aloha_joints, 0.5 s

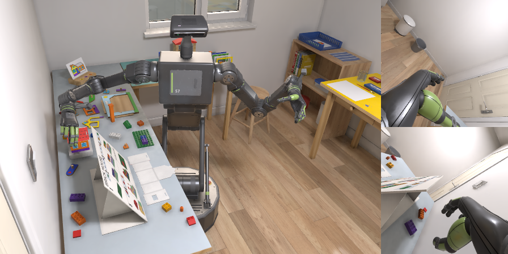R joints -37 59 50 105 100 -47 -53, 412 -515 226, 52 -7 -85, 77 48 43, 57, tips 15 11 124, 23 83 125, 7 83 125, -10 41 66, -22 39 59. L joints -10 40 69 121 89 -80 82, 351 466 388, 67 -74 -5, -68 -64 35, 96, tips 15 12 123, 21 -106 124, 4 -106 125, -13 -107 122, -28 -104 102. Torso joints 395. Base. Camera 1574 -29 1109, -83 3 -56, 2 100 3
[-0.180, 0.691, 1.198, 2.106, 1.546, -1.391, 1.434, 1.00, 0.015, 0.012, 0.123, 0.021, -0.106, 0.124, 0.004, -0.106, 0.125, -0.013, -0.107, 0.122, -0.028, -0.104, 0.102, -0.639, 1.030, 0.881, 1.831, 1.737, -0.813, -0.925, 0.59, 0.015, 0.011, 0.124, 0.023, 0.083, 0.125, 0.007, 0.083, 0.125, -0.010, 0.041, 0.066, -0.022, 0.039, 0.059, 0.395, 0.000, 0.000, 0.000]

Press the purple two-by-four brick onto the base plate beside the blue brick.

[-0.179, 0.694, 1.198, 2.106, 1.546, -1.392, 1.437, 1.00, 0.015, 0.012, 0.123, 0.021, -0.106, 0.124, 0.004, -0.106, 0.125, -0.013, -0.107, 0.122, -0.028, -0.104, 0.102, -0.294, 1.206, 0.242, 1.495, 1.946, -0.670, -1.054, 0.60, 0.015, 0.010, 0.124, 0.023, 0.083, 0.125, 0.007, 0.083, 0.125, -0.010, 0.040, 0.065, -0.022, 0.039, 0.059, 0.394, 0.000, 0.000, 0.001]
